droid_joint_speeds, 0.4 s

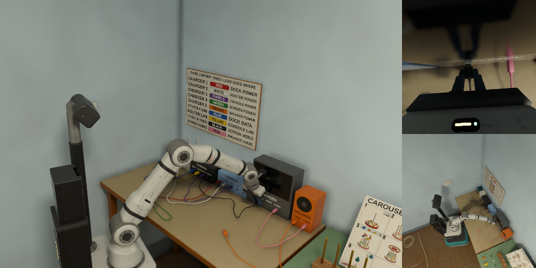R joints 7 32 87 15 38 -32, 737 -45 43, 42 11 -90, 26 -97 1, 20. Torso joints 282. Base. Camera -265 -1194 970, 46 81 -36, 87 -49 3

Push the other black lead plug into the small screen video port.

[-0.01, 0.05, -0.09, 0.00, 0.03, 0.02, 0.91, 0.000, 0.000, 0.000, 0.000]
